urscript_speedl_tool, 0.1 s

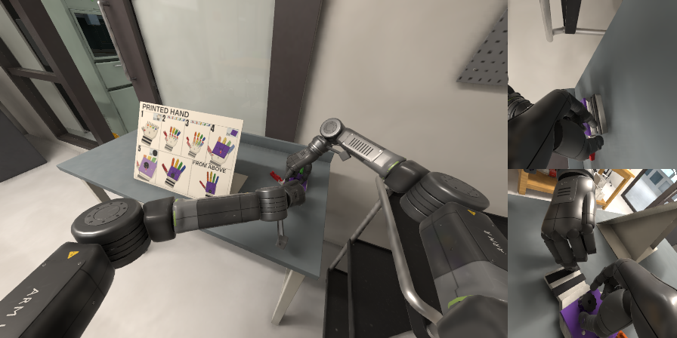R 168 435 472, -1 100 -1, -98 -1 -21, 23, tips 15 21 124, 15 74 125, 6 43 74, -10 40 64, -21 40 58. L 121 447 408, -16 69 70, -97 1 -23, 5, tips 15 -32 125, 15 -61 125, 6 -44 74, -10 -40 66, -21 -40 60. Base. Head -14 32. Camera 471, 2 62 78, 100 -3 0

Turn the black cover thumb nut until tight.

speedl(in_tool([0.000, 0.000, 0.000, 0.00, 0.00, 0.00]), a=5) # right
rq_move(195) # right
set_thumb([0.000, 0.000, 0.000]) # right
set_index([0.000, 0.000, 0.000]) # right
set_middle([0.000, 0.000, 0.000]) # right
set_ring([0.000, 0.000, 0.000]) # right
set_little([0.000, 0.000, 0.000]) # right
speedl(in_tool([0.000, 0.000, 0.000, 0.00, 0.00, 0.00]), a=5) # left
rq_move(240) # left
set_thumb([0.000, 0.000, 0.000]) # left
set_index([0.000, 0.000, 0.000]) # left
set_middle([0.000, 0.000, 0.000]) # left
set_ring([0.000, 0.000, 0.000]) # left
set_little([0.000, 0.000, 0.000]) # left
set_base([0.000, 0.000, 0.00])
set_head([0.00, 0.00])
